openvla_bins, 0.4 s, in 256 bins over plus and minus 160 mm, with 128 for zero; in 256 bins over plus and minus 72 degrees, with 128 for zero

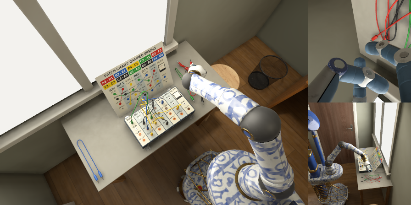R 240 -166 976, 36 -31 88, -91 10 41, 26, tips 0 28 102, 15 9 146, -15 9 147. Base. Camera 995, 1 -37 -93

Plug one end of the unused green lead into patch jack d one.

121 103 172 108 143 67 46 128 128 128 128 128 128 128 128 128 128 128 128
